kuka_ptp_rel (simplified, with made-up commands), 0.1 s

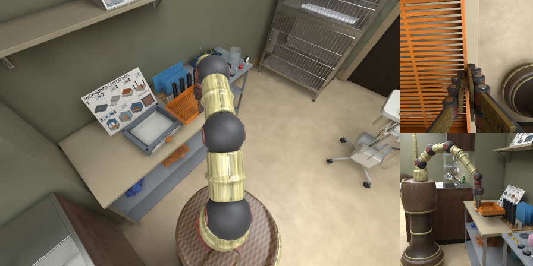R joints 45 50 23 61 1 43 -134, 558 -515 147, 4 -2 -100, -100 4 -4, 4. Torso joints 344. Base. Camera 25 128 1076, 37 -43 -82, -76 -65 0

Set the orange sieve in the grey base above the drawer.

PTP_REL {A1 -1.44, A2 -2.30, A3 1.32, A4 2.67, A5 0.03, A6 -1.71, A7 1.36}
GRIP(0.0)
